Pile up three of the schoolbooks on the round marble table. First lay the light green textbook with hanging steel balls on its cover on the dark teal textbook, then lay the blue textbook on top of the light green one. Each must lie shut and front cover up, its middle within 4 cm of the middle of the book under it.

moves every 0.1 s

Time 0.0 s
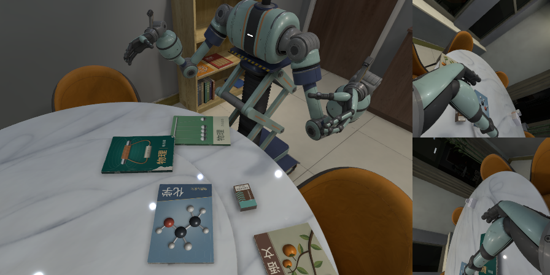C544 R428610493521503402408534481096t515488623i521606624m504606625r487607622e477670574 L578605385401510493491479597096t515512623i521394624m504394625r487393622e624673444

R501499501 L501499501
R501497501 L502497501
R501491501e499491497 L502491501e498492498
R501483501e500482497 L501484501e498484499
R501476501e498476496 L501477501e498477498
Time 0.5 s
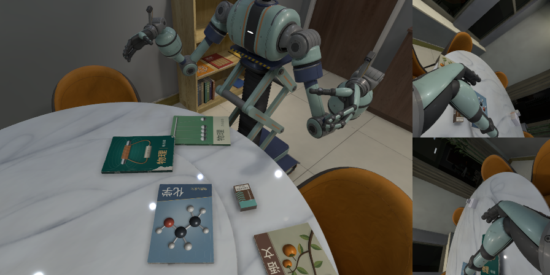C544 R428605493521503402408534481096t515488623i521606624m504606625r487607622e476667573 L578600385401510493491479597096t515512623i521394624m504394625r487393622e624670443

R501473501e496475495 L502473501e500475494
R501475501e497476496 L502475501e499477495
R501478501e499478497 L502479501e498479498
R501479501e499479497 L501479501e498479499
R501479501e500479497 L501479501e498479499
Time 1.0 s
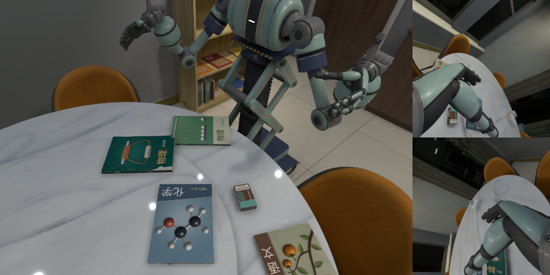C544 R428593493521504402408534481096t515488623i521606624m504606625r487607622e475655573 L578587385401510493491479597096t515512623i521394624m504394625r487393622e625657442

R502479501e500479497 L502480501e498479499
R502480501e500479497 L502481501e497481500
R501485501e503482498 L502486501e496484504
Re503490498 L502493501e496491503
hold
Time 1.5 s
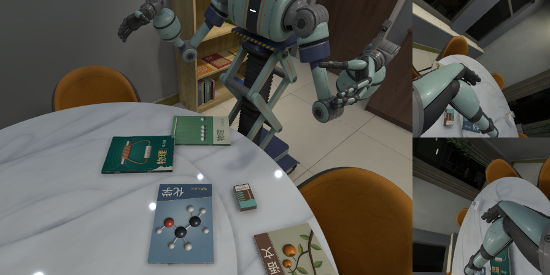C544 R428585493521504402408533481096t515488623i521606624m504606625r487607622e477645574 L578580385401510493491479597096t515512623i521394624m504394625r487393622e624648444

hold
L501498500
hold
R502498501500500501500t500501500i500499500m500499500r500499500
R504500502500502505500t500504501i500496501m500495500r500495500 L498501502498501499500
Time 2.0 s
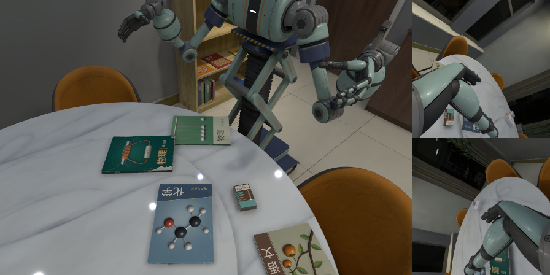C544 R428586493521504402407532482096t515489623i521604625m504606625r487606622e477646574 L578580385401510493491480598096t515512623i521394624m504394625r487393622e624649444

R507503503501505511500t500508501i500493501m500492500r500492500 L493506503496502498500
R512507503502508519500t500510501i500491501m500490500r500490500 L487512505494502496500
R515510503503511525500t500510500i500490500m500490500r500490500 L481516506491503494500
R517512504504512529500t500510500i500490500m500490500r500490500 L476520508489505492500
R517512504505511530500t500510500i500490500m500489500r500490500 L472524509487506491500
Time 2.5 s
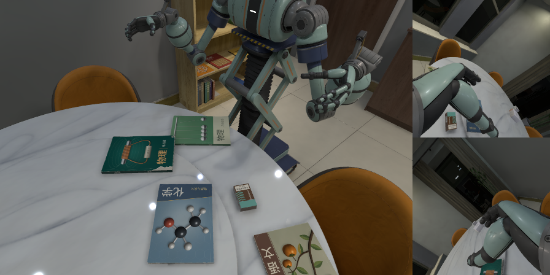C544 R433591494502514401400497498073t515503624i521591625m504591625r488591622e489654579 L569588388402519497496494600096t515512623i521394624m504394625r487393622e621653451

R517513503506510529500t500511500i500490500m500489500r500490500 L470526509486506491500
R516513503506509529500t500511500i500489500m500489500r500489500 L469526509486506491500
R516513503506508530500t500511500i500489500m500489500r500489500 L469525509487506491500
R516513503506508530500t500502500i500499500m500499500r500494500 L469525509487506491500
R515514503506507530500t501512498i500493499m500496499r500496500 L470526509486506491500
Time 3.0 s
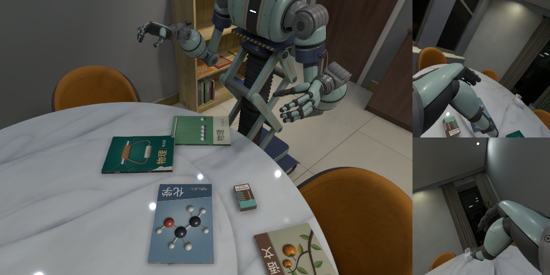C544 R440599495475520405418444510043t515518624i521576626m504576625r488575622e508661588 L551603393406535501508520598096t515512623i521394624m504394625r487393622e617659464

R515514503507506530500t500499500i500497500m500497500 L470526509486506491500
R515514503507505530500t500502500 L469526509487505490500
R514515503507505531500t500506500i500496500m500498500 L468525509486505490500
R514515502507504531500t499500500i500499500 L469525509486506491500e504499501
R514515502508504530500t500499500i500501500 L469526509487506491500e508497496
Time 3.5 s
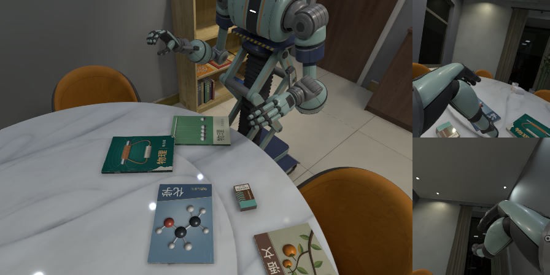C544 R447607496455514412463407504032t515524624i521570625m504572625r488573622e522662596 L534619398414551499524542588096t515512623i521394624m504394625r487393622e618661471

R514515503508503530500 L470526509487506491500
R514516503508502530500 L469526510486506491500
R513516503508502531500 L468526510486506491500
R513516503508502531500 L468526510487506491500
R513517503508501530500 L468526509487506491500
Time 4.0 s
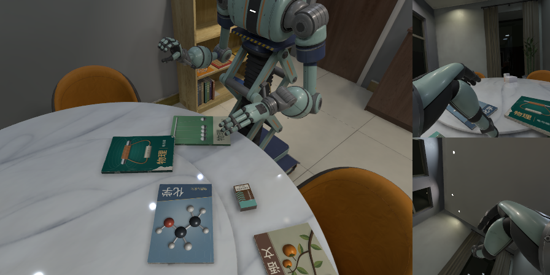C544 R454617498445498416525404486036t515521624i521573626m504572625r488573622e527661600 L514636403425565492543558569096t515512623i521394624m504394625r487393622e618661471

R513517503509500530500 L468526509486505490500
R512517503509500531500 L468526510486505490500
R512517503509500531500e483499501 L467525512486506491500
R512518503509499530500 L466525512487506491500
R512518503509498530500 L465525512487506491500
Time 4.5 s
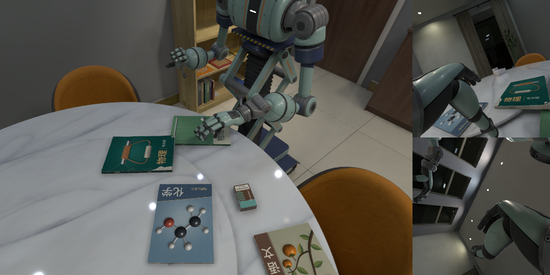C544 R460625498450484415569433472036t515521624i521573626m504572625r488573622e523660605 L498650408435574482559564549096t515512623i521394624m504394625r487393622e611662469

R511518504509498530500 L467521512488505492500
R511519504509498530500 L471518511490504493500
R511519504509497530500 L479512509493503495500e482498487
R511519504509497530500 L487508506495503497500e489497485
R512519503509496530500 L494503503e491497489
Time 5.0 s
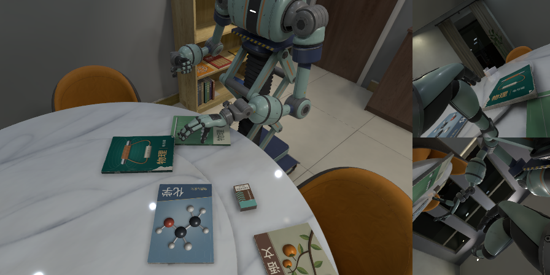C544 R467637500468475408595492469036t515521624i521573626m504572625r488573622e515656612 L484659413442577473569564532096t515512623i521394624m504394625r487393622e603662466

R512518503510496530500 Le492498493
R511518504510496530500 L501499501500500500500
R511519504510495530500
R511519504510494529500
R511520504510494529500
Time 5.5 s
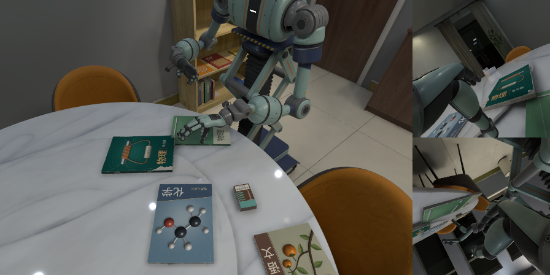C544 R473647501488481403587545480036t515521624i521573626m504572625r488573622e506650620 L484659413442577473569564532096t515512623i521394624m504394625r487393622e603662466

R511520504510494529500e481492502
R512519504510493529500e482493500
R512519503511493529500e482493499
R512520503511493529500e483494497
R512520503511492529500e485497494
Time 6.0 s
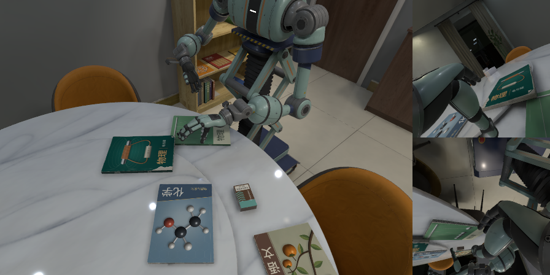C544 R480660502508502400546588506036t515521624i521573626m504572625r488573622e500644624 L484659413442577473569564532096t515512623i521394624m504394625r487393622e603662466

R512520503512492528500
R512521503512492528500
R512520503511492527500
R511516503509494522500
R508511502507496516500
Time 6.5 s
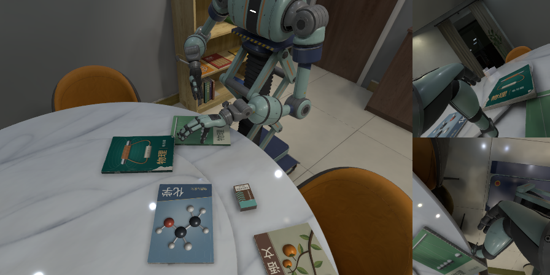C544 R486670503514526405503596527036t515521624i521573626m504572625r488573622e497644622 L484659413442577473569564532096t515512623i521394624m504394625r487393622e603662466

R504506501504498509500
hold
hold
hold
hold
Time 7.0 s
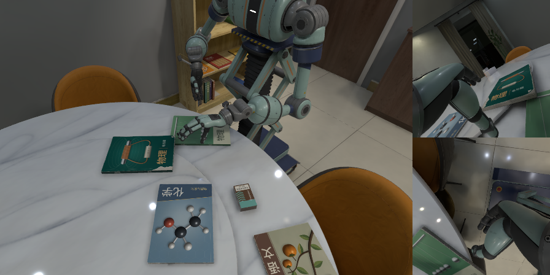C544 R487672503514531406495595530036t515521624i521573626m504572625r488573622e497645621 L484659413442577473569564532096t515512623i521394624m504394625r487393622e603662466

hold
R502499502 L502499501
hold
L502499501
R501500501
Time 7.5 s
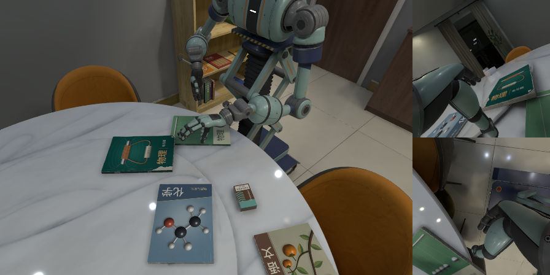C544 R487672504514531406495595530036t515521624i521573626m504572625r488573622e498645621 L484659413442577473569564532096t515512623i521394624m504394625r487393622e603662466

hold
hold
L501504501
L501509502
L501514502
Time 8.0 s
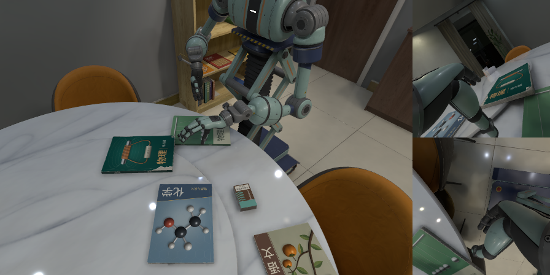C544 R487672504514531406495595530036t515521624i521573626m504572625r488573622e498645621 L484662413442577473569564532096t515512623i521394624m504394625r487393622e604662467

L501516502
L501516502
L501513502
L501509501
L501506501
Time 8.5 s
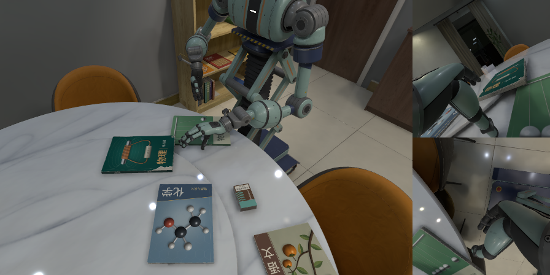C544 R487672504514531406495595530036t515521624i521573626m504572625r488573622e498645621 L484669413442576473569564532096t515512623i521394624m504394625r487393622e605662468

L501506501
L501506501
L500507500
hold
Lt501502499
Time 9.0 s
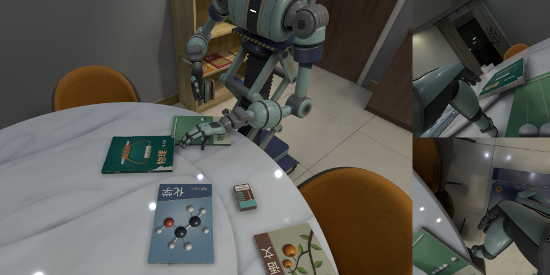C544 R487672504514531406495595530036t515521624i521573626m504572625r488573622e498645621 L484670413442577473570564533096t515511623i521394624m504394625r487393622e605662468

hold
L500506500t501503499
L500501501
L500496503
L500495507
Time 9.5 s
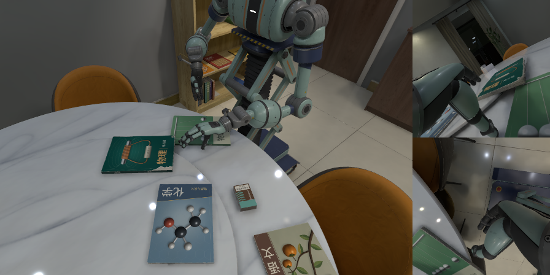C544 R487672504514531406495595530036t515521624i521573626m504572625r488573622e498645621 L484669414443577473570563533096t515512623i521394624m504394625r487393622e605662468

L501495511e494501501
L501496515t500499500e496500500
L500498517e497500499
L498499519e496500500
L498499521e495501502
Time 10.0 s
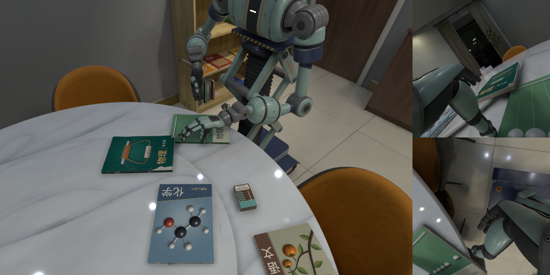C544 R487672504514531406495595530036t515521624i521573626m504572625r488573622e498645621 L484668422442577473570564532096t513511623i521394624m504394625r487393622e606663471

L498499523e494501503
L498499522t503502500e494501503
L497499522e493501503
L497499522t504502500e493501502
L498499521e493501500
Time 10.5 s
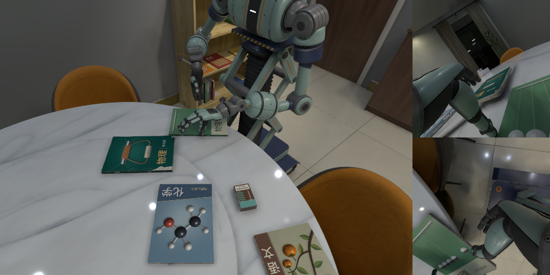C544 R487672504514531406495595530036t515521624i521573626m504572625r488573622e498645621 L482668434442577473570564532096t514512623i521394624m504394625r487393622e607663475

L498497518t504502499e493500497
L499489507t504501499e491499488
L500480495e489498480
L501470491t501500500e487497475
L502462491500499500500e485496474
